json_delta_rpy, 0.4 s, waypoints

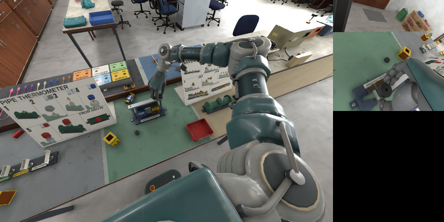R 518 -167 168, -1 -1 -100, -51 86 0, 36, tips 15 21 125, 23 72 125, 6 72 125, -10 41 66, -21 39 59. Base. Head -24 57. Camera 118 -32 659, 49 -22 -84, -41 -91 0

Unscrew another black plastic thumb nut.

{"arm": {"position": {"x": -0.6, "y": -1.6, "z": 0.4}, "rotation": {"roll": 0.1, "pitch": -0.5, "yaw": -49.2}, "thumb": {"thumb_x": 0.2, "thumb_y": -0.4, "thumb_z": -0.8}, "index": {"index_x": 0.5, "index_y": 0.3, "index_z": -0.8}, "middle": {"middle_x": 0.0, "middle_y": 0.1, "middle_z": 0.0}, "ring": {"ring_x": 0.0, "ring_y": 0.1, "ring_z": -0.5}, "little": {"little_x": 0.3, "little_y": -0.1, "little_z": 0.0}}, "base": {"forward": 0.0, "left": 0.1, "turn_left": 0.0}}
